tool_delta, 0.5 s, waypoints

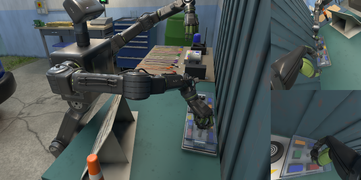R 278 571 688, -1 100 0, 74 1 -67, 25, tips 14 27 124, 24 66 125, 7 68 125, -10 43 56, -22 42 51. L 299 278 1143, 0 100 -1, 6 1 100, 46, tips 15 -16 124, 24 -77 125, 6 -77 125, -10 -41 66, -21 -39 60. Base. Camera 660, -2 48 88, 100 5 0

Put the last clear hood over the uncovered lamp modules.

R501501509500500500486t502521494i499490497m499489496r500500499l501498502 L500500500499500501499t500499500i500500500m500500500r500500500l500500500 B500500500
